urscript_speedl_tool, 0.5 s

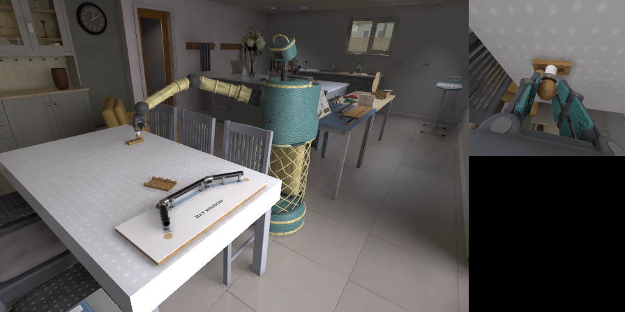R -716 595 1844, -38 77 51, -82 -3 -56, 33. Base. Camera 1483, 1 40 91, 100 -2 0

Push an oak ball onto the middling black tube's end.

speedl(in_tool([0.157, -0.132, -0.128, 0.17, 0.25, 0.29]), a=5)
rq_move(203)
set_base([0.000, 0.000, 0.000])
